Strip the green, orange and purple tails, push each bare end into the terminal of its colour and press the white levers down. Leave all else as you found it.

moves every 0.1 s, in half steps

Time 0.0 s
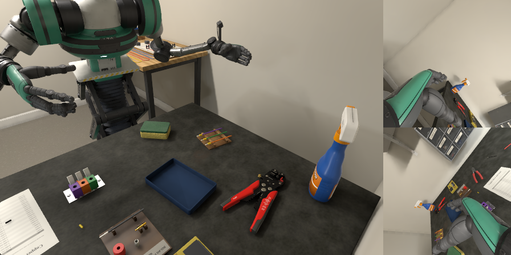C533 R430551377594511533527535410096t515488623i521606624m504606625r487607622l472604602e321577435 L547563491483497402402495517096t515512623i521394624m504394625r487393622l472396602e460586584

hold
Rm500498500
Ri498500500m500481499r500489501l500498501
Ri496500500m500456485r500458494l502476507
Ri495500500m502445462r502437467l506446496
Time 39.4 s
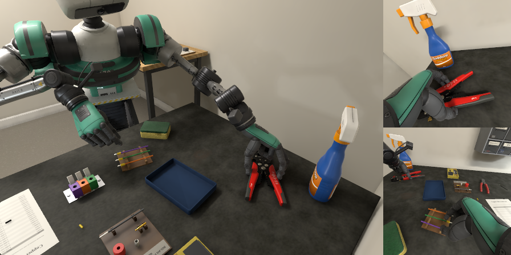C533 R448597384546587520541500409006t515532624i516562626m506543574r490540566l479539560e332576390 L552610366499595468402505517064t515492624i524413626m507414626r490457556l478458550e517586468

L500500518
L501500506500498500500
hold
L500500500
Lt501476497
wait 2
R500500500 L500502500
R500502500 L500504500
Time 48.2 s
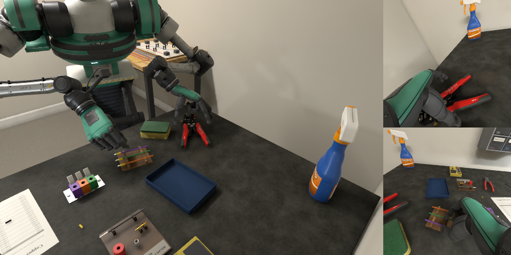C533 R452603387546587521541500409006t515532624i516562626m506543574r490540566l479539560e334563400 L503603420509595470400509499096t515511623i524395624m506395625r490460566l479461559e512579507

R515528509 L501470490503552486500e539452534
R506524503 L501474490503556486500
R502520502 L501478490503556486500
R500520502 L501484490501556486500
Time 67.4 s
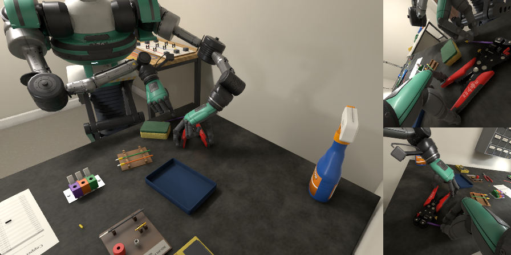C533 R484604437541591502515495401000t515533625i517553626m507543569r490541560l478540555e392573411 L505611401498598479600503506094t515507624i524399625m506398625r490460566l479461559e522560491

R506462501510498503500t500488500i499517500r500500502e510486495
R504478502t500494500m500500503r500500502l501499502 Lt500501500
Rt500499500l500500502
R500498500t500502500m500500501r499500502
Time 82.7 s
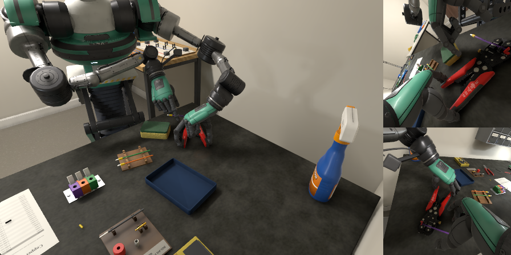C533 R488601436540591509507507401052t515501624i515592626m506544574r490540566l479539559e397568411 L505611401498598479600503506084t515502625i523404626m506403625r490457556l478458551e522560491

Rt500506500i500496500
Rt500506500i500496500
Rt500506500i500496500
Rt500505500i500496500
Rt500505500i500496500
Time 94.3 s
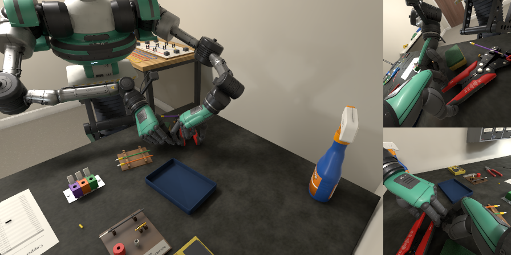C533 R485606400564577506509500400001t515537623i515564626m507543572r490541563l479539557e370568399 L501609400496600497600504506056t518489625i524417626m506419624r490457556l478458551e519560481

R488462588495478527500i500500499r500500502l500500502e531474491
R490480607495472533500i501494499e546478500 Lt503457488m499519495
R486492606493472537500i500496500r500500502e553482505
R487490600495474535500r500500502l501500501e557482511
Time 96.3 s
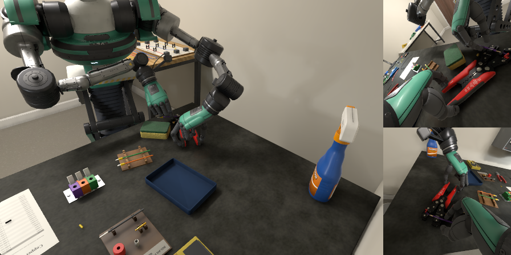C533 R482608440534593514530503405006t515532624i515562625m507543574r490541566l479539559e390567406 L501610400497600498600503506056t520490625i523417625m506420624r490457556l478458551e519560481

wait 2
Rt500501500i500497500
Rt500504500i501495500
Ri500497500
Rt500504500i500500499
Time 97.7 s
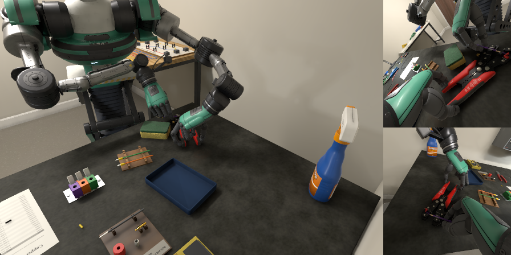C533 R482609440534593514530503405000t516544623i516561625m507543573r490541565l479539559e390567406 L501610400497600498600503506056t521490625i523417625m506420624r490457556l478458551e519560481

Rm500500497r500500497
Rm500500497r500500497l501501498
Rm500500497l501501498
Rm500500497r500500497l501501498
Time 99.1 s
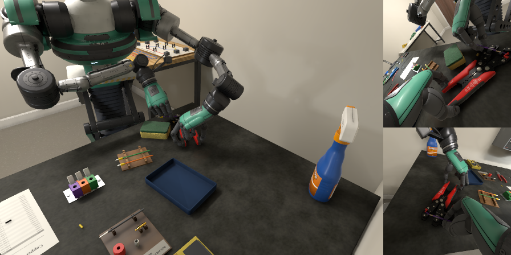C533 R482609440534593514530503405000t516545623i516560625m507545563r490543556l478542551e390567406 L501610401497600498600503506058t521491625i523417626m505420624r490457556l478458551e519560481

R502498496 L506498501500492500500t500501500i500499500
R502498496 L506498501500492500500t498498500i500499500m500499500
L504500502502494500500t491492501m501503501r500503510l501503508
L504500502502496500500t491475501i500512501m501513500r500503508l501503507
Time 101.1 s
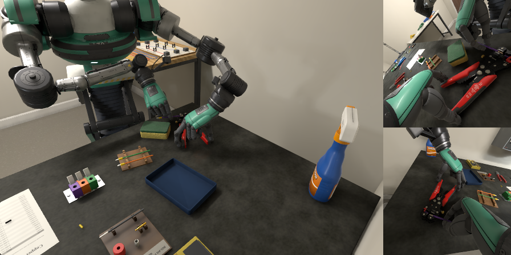C533 R481609439534593514530503405000t515544623i516559625m507545563r490543556l478542551e389566405 L505610402498600497597503522095t515508624i523398625m506398625r490460566l479461559e521560487

R494488499
R498478500500500502500
R498474502497500508500
R498472504494500517500
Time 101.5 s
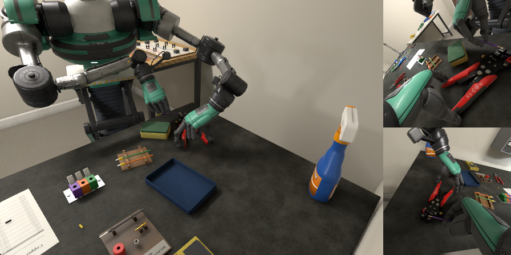C533 R480605439531594513530503405000t515544623i516559625m507545563r490543556l478542551e389565405 L505610402498600497597503522095t515508624i523398625m506399625r490460566l479461559e521560487

R496474504493500527500
R497476506491502531500
R497482506491502527500e544476514
R496486504494500521500t502505498i501494498
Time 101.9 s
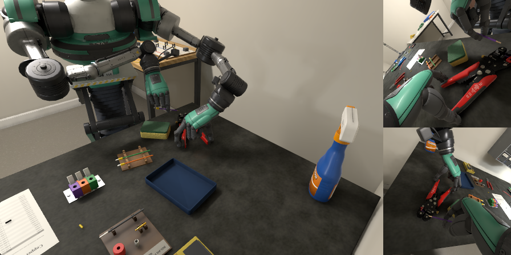C533 R478601440512599506529503404000t515544623i516559625m507545563r490543556l478542551e398561407 L505610402498600497597503522095t515508624i523398625m506399625r490460566l479461559e521560487

R496494502497500512500
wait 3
R500498500
hold
hold
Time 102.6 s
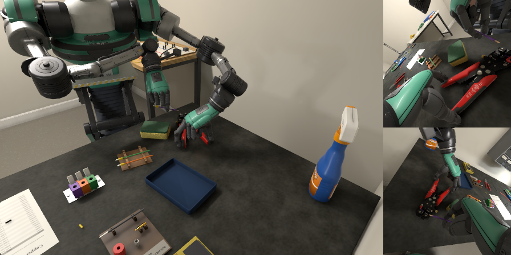C533 R478600440509599506529503404000t516544623i516559625m507545563r490543556l478542551e400560408 L505610402498600497597503522095t515508624i523398625m506399625r490460566l479461559e521560487

R500500500
hold
R502500500
R516504502497504508500
R531506505493510515500
R537510507494512517500
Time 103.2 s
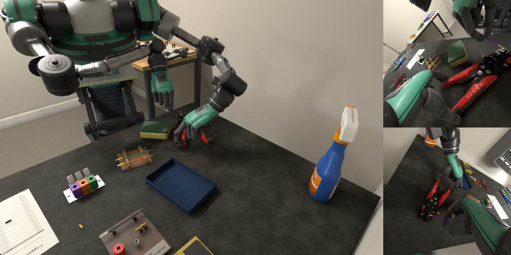C533 R481601440504600504526503403000t516544623i516559625m507545563r490543556l478542551e405559412 L505610401498600497597503522095t515508624i523398625m506399625r490460566l479461559e521560487

R531512505493510515500t500505499
R518514502497506508500
R506514499498502504500
R496514498
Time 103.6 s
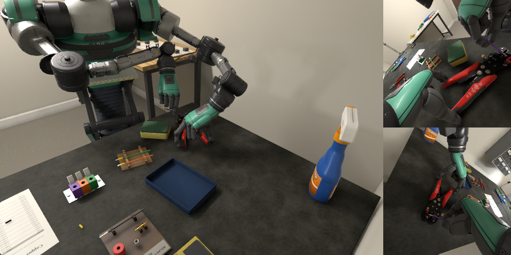C533 R485604441496600501521502402000t516544623i516559625m507545563r490543556l478542551e410558418 L505610402498600497597503522095t515508624i523398625m506399625r490460566l479461559e521560487

R488510497
R480504496
R475500494
R473498493
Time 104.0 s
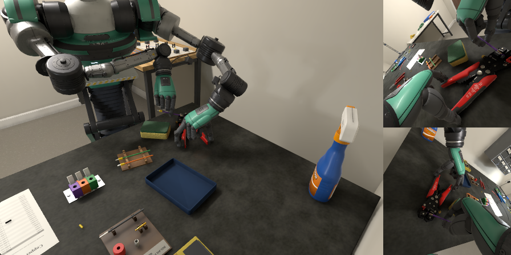C533 R481605440497600501521501402000t516544623i516559625m507545563r490543556l478542551e408560416 L505610402498600497597503522094t515508624i523398625m506399625r490460566l479461559e521560487

R475498494e484498481
R477492494 Le502494500
R480486496
R486474497
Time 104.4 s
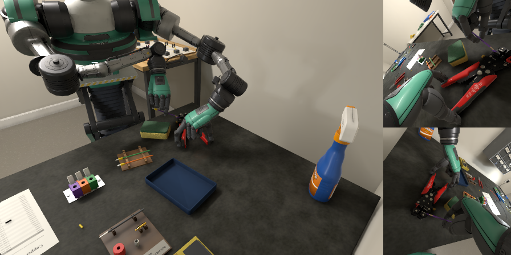C533 R476603439497600501521501402000t516544623i516559625m507545563r490543556l478542551e405559412 L505610402498600497597503522094t515508624i523398625m506399625r490460566l479461559e521559487

R490468499e499484490
R496474498e503482492
R498488498 L500500500
hold
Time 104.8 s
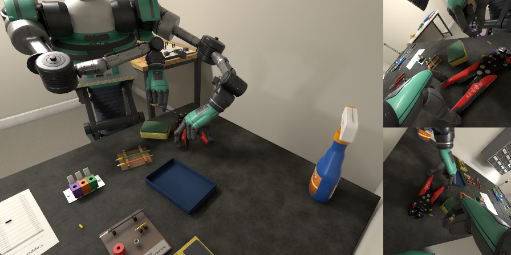C533 R475599438496600501521502402000t516544623i516559625m507545563r490543556l478542551e405557411 L505610402498600497597503522094t515508624i523398625m506399625r490460566l479461559e521559487

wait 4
Rt501506498
hold
hold
hold
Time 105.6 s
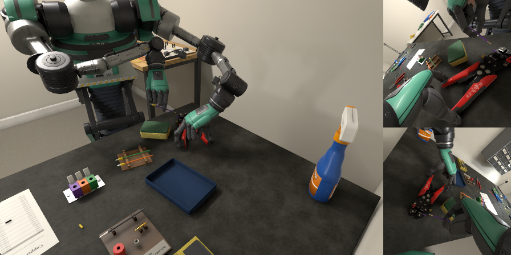C533 R475599438496600501521502402000t516544623i516559625m507545563r490543556l478542551e405557411 L505610402498600497597503522094t515508624i523398625m506399625r490460566l479461559e521559487

R492484483496496504500e497476486
R482468464491490511500e491452471
R472452440486484517500e484432459
R463446429482480524500e476426456
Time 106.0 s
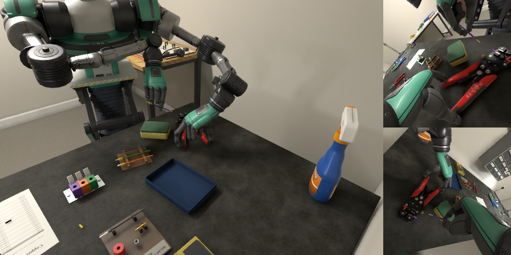C533 R472594432490599495527498404000t516544623i516559625m507545563r490543556l478542551e403549406 L505610402498600497597503522094t515508624i523398625m506399625r490460566l479461559e521559487

R458444418480478526500e468424457
R456450414479476528500e460424460
R455458410479476528500e454432464
R455466408477474530500e451442469
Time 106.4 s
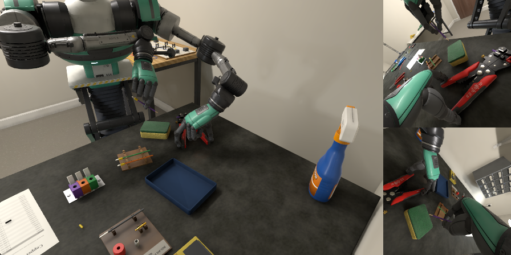C533 R463583414474594478543491410000t516544623i516559625m507545563r490543556l478542551e395533397 L505610402498600497597503522094t515508624i523398625m506399625r490460566l479461559e521559487

R453476406477474530500e445450471
R451482406477474530500e439454474
R449484404475474531500e438456478
R449490404475472531500e438460482
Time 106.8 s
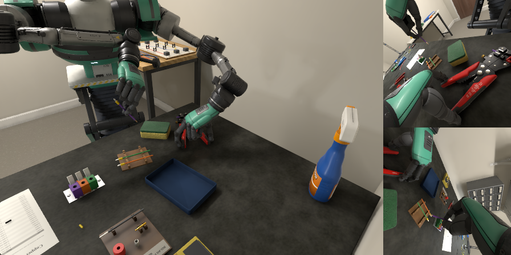C533 R452579393461581457561488422000t516544623i516559625m507545563r490543556l478542551e383524392 L505610401498600497597503522094t515508624i523398625m506399625r490460566l479461559e521559487

R449496404477472530500e438466486
R449502404477474530500e437470488
R449512404477474530500e441476492
R449522406477474530500
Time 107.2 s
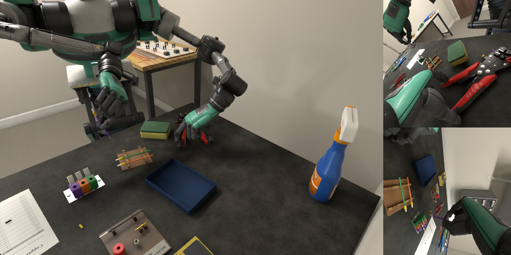C533 R442578373455563437577491437000t516544623i516559625m507545563r490543556l478542551e371518389 L505610401498600497597503522094t515508624i523398625m506399625r490460566l479461559e521559487

R451532412477474528500
R454538418478476526500
R464536437484482520500
R474524456489488513500
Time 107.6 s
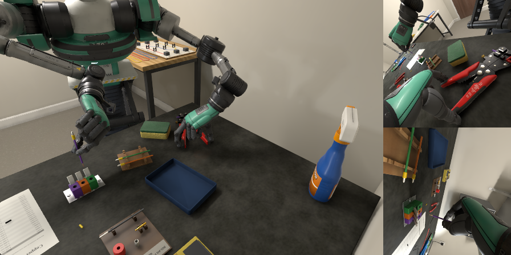C533 R433585355457545422587498451000t516544623i516559625m507545563r490543556l478542551e362518388 L505610401498600497597503522094t515508624i523398625m506399625r490460566l479461559e521559487

R488512479495492507500t500507497i500495499
R495504492
hold
hold
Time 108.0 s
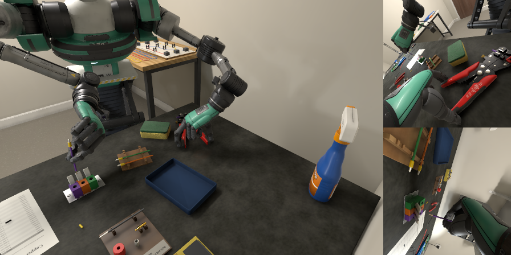C533 R431586353458541419589500454000t516546623i516560625m507545563r490543556l478542551e360518388 L505610402498600497597503522094t515508624i523398625m506399625r490460566l479461559e521559487

R498502498t500504499i501493498
R495514490500502498500
R490528483e487532495
R491532485502502500500t501506498e485540495
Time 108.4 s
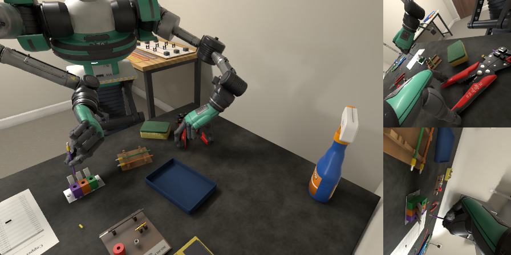C533 R431589351458542419588499453000t515546623i516559625m507545563r490543556l478542551e360521388 L505610402498600497597503522094t515508624i523398625m506399625r490460566l479461559e521559487

R493526491502502500500t501505498i501495498e490534497
R498518496t500502499i500498499m500500501r500500501l500499501
R500520500t499499501i500499500m499500503r500499503l501499502
Ri500498500r500499503l501499503
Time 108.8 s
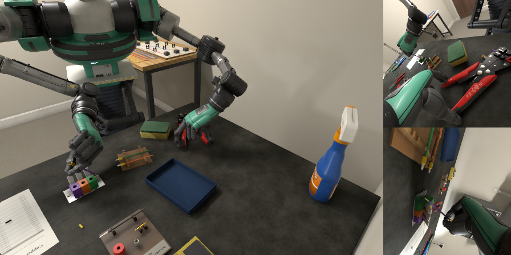C533 R430594349457542420588500452000t515546623i516558625m507544564r490542557l478541552e359526387 L505610402498600497597503522094t515508624i523398625m506399625r490460566l479461559e521559487

R500504500t500501500i500497499
Rt501503499i501496499m500500501
Rt500498501i500498501m500499508r500499507l500498506
Rm500499508
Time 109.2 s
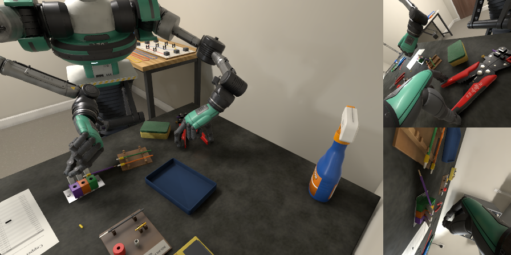C533 R430595349457542420588500453000t515545624i516557625m506544566r490542559l479541554e359526387 L505610402498600497597503522094t515508624i523398625m506399625r490460566l479461559e521559487

Ri500496500
Ri501494500
Rt501509497i502491497m500500499r500500499l501500500
Rt502519492i503482492m500500497r500500497l501501498
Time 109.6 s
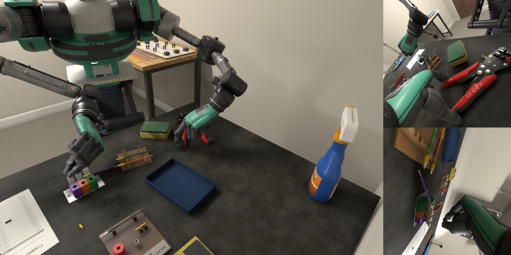C533 R430595349457542420588500453000t515542625i516554626m506543574r490541566l478539559e359526387 L505610402498600497597503522094t515508624i523398625m506399625r490460566l479461559e521559487

Rt501514495i502487495m500500497l501501497
Rt501504498i501497499m500500497r500500497
Rm500500497r500500497l500500498
R502498504506500495500t501502499i501498499r500500498
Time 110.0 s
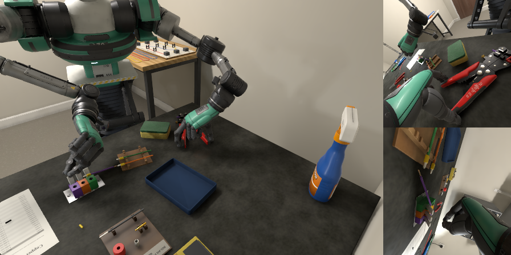C533 R430595349457543420588500453000t515543624i517554626m506543569r490541561l479540556e359526387 L505610402498600497597503522094t515508624i523398625m506399625r490460566l479461559e521559487

R505496508517502488500t501496500i500502500m500500501r500500501l500500501
R507492511530502481500t500490500i499507500m500500505r500499503
R509492513542502474500t500489500i499508500m500500505
R512492517547502469500i499506500m500500502r500500502l500500502
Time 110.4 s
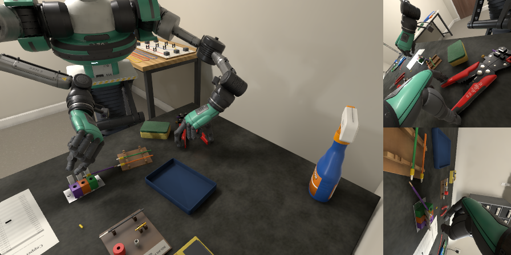C533 R432594352464565433587498451004t515533624i516561625m506543573r490540564l479540557e353526387 L505610402498600497597503522094t515508624i523398625m506399625r490460566l479461559e521559487

R512492517551504467500m500500501r500500502e450492507
R512496519551504467500t500499500e457494508
R512498517551504467500l500500501
R512506519551504467500r500500501
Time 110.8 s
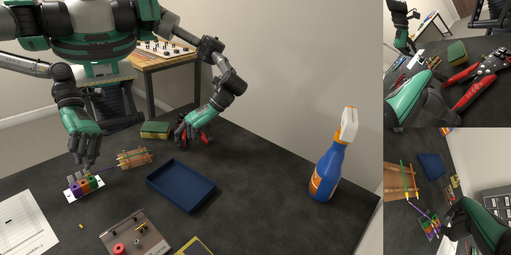C533 R435595357481591463585496448006t515531624i516562626m506543574r490540565l478540559e343525389 L505610402498600497597503522094t515508624i523398625m506399625r490460566l479461559e521559487

R512512519551504467500t500501500l500499501
R512516519549502467500
R512520517549502469500
R512518517542502472500
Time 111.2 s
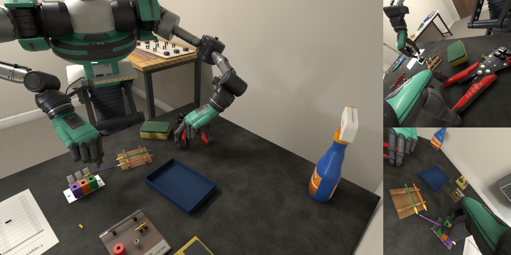C533 R438598362499600493584497445006t515532624i516562626m506543574r490540566l478539560e336529390 L505610402498600497597503522094t515508624i523398625m506399625r490460566l479461559e521559487

R509514513532502479500
R505508508519502486500
Re498498500
hold
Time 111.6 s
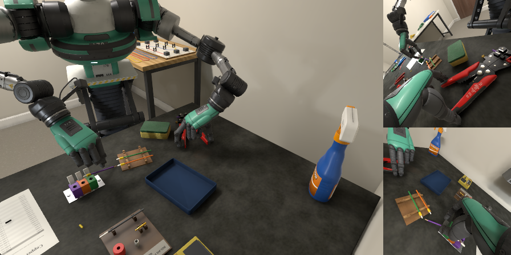C533 R440600364510599508582496444005t515532624i516562626m506543574r490540566l478539560e335531391 L505610402498600497597503522094t515508624i523398625m506399625r490460566l479461559e521559487

R500500502502500500500
hold
R500500500500500500500
hold
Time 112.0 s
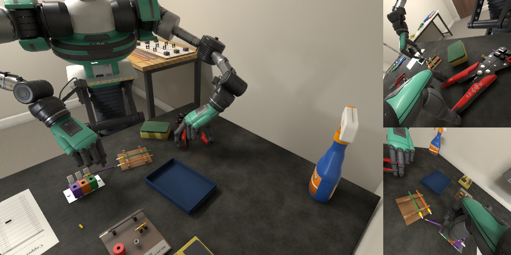C533 R440600364510599509582496443005t515532624i516562626m506543574r490540566l478539560e335530391 L505610402498600497597503522094t515508624i523398625m506399625r490460566l479461559e521559487

hold
hold
hold
R498516500
R498532500
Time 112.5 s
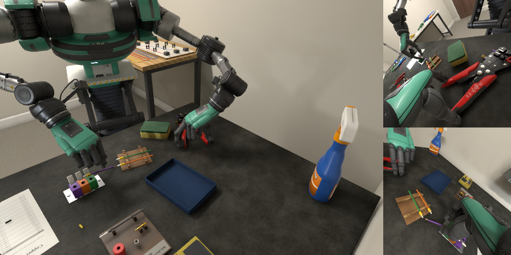C533 R440603364510599509582496444005t515532624i516562626m506543574r490540566l478539560e335531391 L505610402498600497597503522094t515508624i523398625m506399625r490460566l479461559e521559487

R500536500
R500528500
R500514500
hold
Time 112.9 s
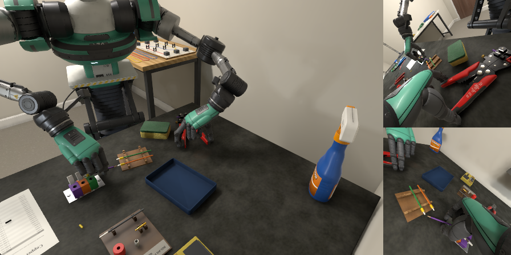C533 R440607364510599509582496444005t515532624i516562626m506543574r490540566l478539560e336534391 L505610402498600497597503522094t515508624i523398625m506399625r490460566l479461559e521559487

hold
hold
R500500500
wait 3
R500500500t500502500i500498500
Rt500504500i500496500
Rt500504500i500496500
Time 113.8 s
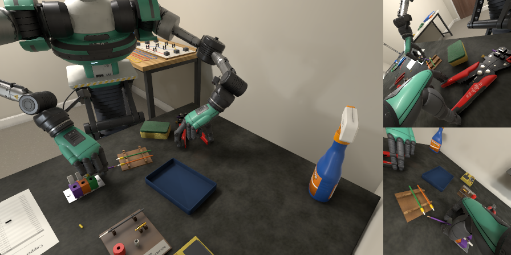C533 R440608364510599509582496444002t515535624i516560626m506543574r490540566l478539560e336534391 L505610402498600497597503522094t515508624i523398625m506399625r490460566l479461559e521559487

Rt500504500i500496500
Rt500504500i500496500
Rt500504500i501496500
Rt500504500i501495500
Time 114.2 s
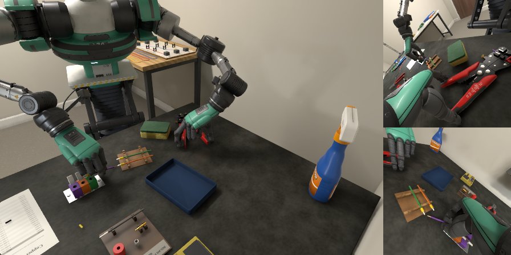C533 R440608364510599509582496444000t515539624i516556626m506543574r490540566l478539560e336534391 L505610402498600497597503522094t515508624i523398625m506399625r490460566l479461559e521559487

Rt500501500i500498500
Rt501504498i501494497m500500499r500501498l501501499
Rt501506498i501493497m500500497r500500497l501500497
Rt500508498i501492498r500500497l501500497
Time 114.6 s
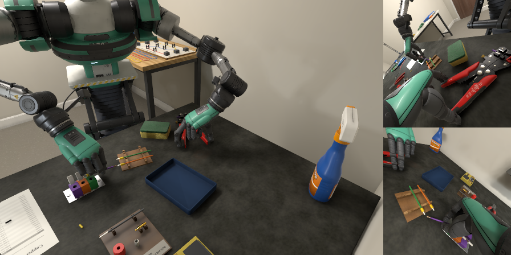C533 R440608364510599509582496444000t515539624i516554625m506544572r490540564l479539558e336534391 L505610402498600497597503522094t515508624i523398625m506399625r490460566l479461559e521559487

Ri501493498m500500497r500500497
Rm500500497r500500497l500500498
Rt501507498m500500497r500500497l500500498
hold
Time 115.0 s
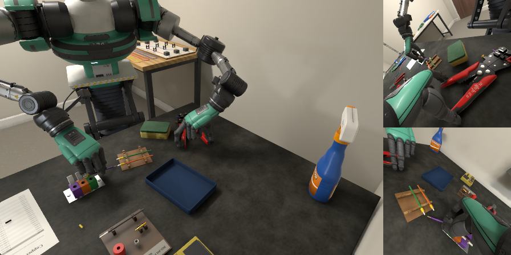C533 R440607364510599509582496444000t515539625i516554626m506544568r491540560l479539555e336534391 L505610402498600497597503522094t515508624i523398625m506399625r490460566l479461559e521559487

R498490500m500500497r500501498l500501498
R498478500498500502500
R500464496492500505500
R499456492483498512500m500501499r499501499l500501499
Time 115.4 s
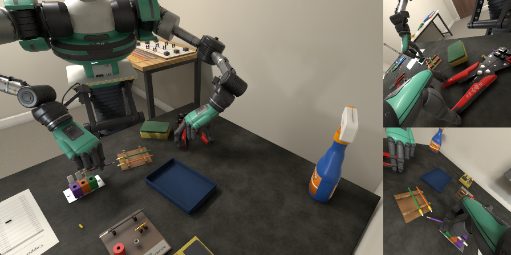C533 R439603363508600505583496444000t515539625i516554626m506544566r491541559l479540553e335532391 L505610402498600497597503522094t515508624i523398625m506399625r490460566l479461559e521559487

R499452488470496521500e516466494
R496454484458496528500e524462494
R496460482451496531500e529466493
R494462480449498533500e535470493
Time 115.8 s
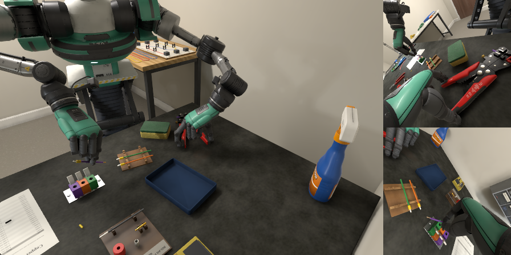C533 R438594359489596476585496447000t515539625i516554626m506545565r490541558l478541553e339525390 L505610401498600497597503522094t515508624i523398625m506399625r490460566l479461559e521559487

R492472483449498533500e541476492
R492476483451496533500
R491484485451496533500
R487490487451496533500
